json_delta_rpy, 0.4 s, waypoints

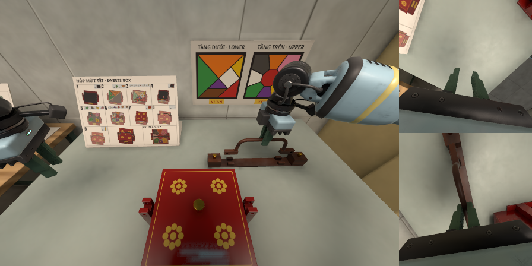R 547 -222 128, 0 0 -100, -100 -2 0, 11. L 417 377 163, 0 0 -100, -92 -38 0, 29. Base. Head 0 41. Camera 219 0 451, 75 0 -66, 0 -100 0

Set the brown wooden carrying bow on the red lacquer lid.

{"right": {"position": {"x": -28.4, "y": 33.2, "z": 79.5}, "rotation": {"roll": 0.1, "pitch": 2.5, "yaw": 0.0}, "grip": 0.00}, "left": {"position": {"x": -0.2, "y": 0.4, "z": 0.2}}, "base": {"forward": -0.2, "left": 0.0, "turn_left": 0.0}}
